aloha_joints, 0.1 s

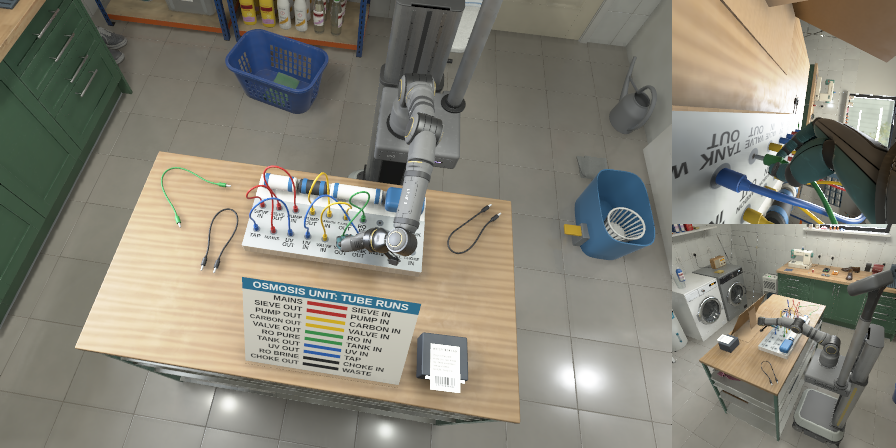R joints -6 61 -15 50 -40 85 53, 550 -162 85, -61 -33 -72, 47 -89 1, 1, tips 13 31 104, 13 51 105, 6 37 53. Torso joints 564. Base. Camera 1066 -134 1191, -45 -5 -89, -14 99 2
[-0.101, 1.073, -0.270, 0.865, -0.701, 1.488, 0.923, 0.01, 0.013, 0.031, 0.104, 0.013, 0.051, 0.105, 0.006, 0.037, 0.053, 0.564, 0.000, 0.000, 0.000]

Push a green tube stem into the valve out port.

[-0.101, 1.073, -0.270, 0.871, -0.700, 1.482, 0.927, 0.00, 0.015, 0.053, 0.095, 0.017, 0.030, 0.096, 0.006, 0.037, 0.053, 0.564, 0.000, 0.000, 0.000]
